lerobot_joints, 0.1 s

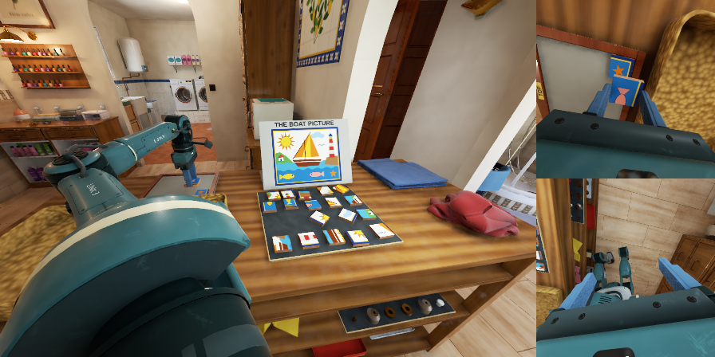R joints 161 37 -125 90 -37 107 -137, 357 -214 398, 0 0 -100, 0 -100 0, 110. L joints 88 113 -82 71 -91 96 -70, 156 734 94, 0 -1 -100, -47 -88 1, 49. Torso joints 348. Base. Head 57 30. Camera 78 76 441, 47 73 -50, 84 -55 0
{"right_j1.pos": 161.4, "right_j2.pos": 36.5, "right_j3.pos": -124.6, "right_j4.pos": 89.7, "right_j5.pos": -37.5, "right_j6.pos": 106.7, "right_j7.pos": -136.5, "right_grip.pos": 100, "left_j1.pos": 87.7, "left_j2.pos": 113.1, "left_j3.pos": -81.7, "left_j4.pos": 71.3, "left_j5.pos": -90.7, "left_j6.pos": 96.4, "left_j7.pos": -69.6, "left_grip.pos": 45, "t1.pos": 348.0, "forward.pos": 0.0, "left.pos": 0.0, "turn_left.pos": 0.0, "pan.pos": 57.0, "tilt.pos": 30.0}

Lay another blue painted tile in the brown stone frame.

{"right_j1.pos": 161.4, "right_j2.pos": 36.5, "right_j3.pos": -124.6, "right_j4.pos": 89.7, "right_j5.pos": -37.5, "right_j6.pos": 106.7, "right_j7.pos": -136.6, "right_grip.pos": 100, "left_j1.pos": 87.5, "left_j2.pos": 112.1, "left_j3.pos": -87.8, "left_j4.pos": 64.6, "left_j5.pos": -89.2, "left_j6.pos": 90.3, "left_j7.pos": -75.4, "left_grip.pos": 39, "t1.pos": 348.0, "forward.pos": 0.1, "left.pos": 0.0, "turn_left.pos": 0.0, "pan.pos": 56.9, "tilt.pos": 30.0}
